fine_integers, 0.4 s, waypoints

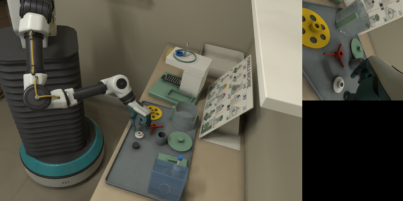R 390 -502 817, -11 -39 -91, 96 -28 1, 20, tips 15 23 124, 15 72 125, 7 44 74, -10 40 66, -22 39 59. Base. Camera 158 -1181 1633, 27 69 -67, 96 -27 11
38982,-50224,81676,22821,17027,-4803,2011,1498,2296,12433,1533,7227,12523,659,4388,7405,-981,4017,6635,-2157,3873,5918,0,0,0

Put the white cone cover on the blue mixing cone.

39028,-50140,79058,22818,17036,-4788,1334,1549,2806,12327,1585,6680,12442,657,4401,7356,-983,4019,6547,-2139,3872,5921,-19,0,0
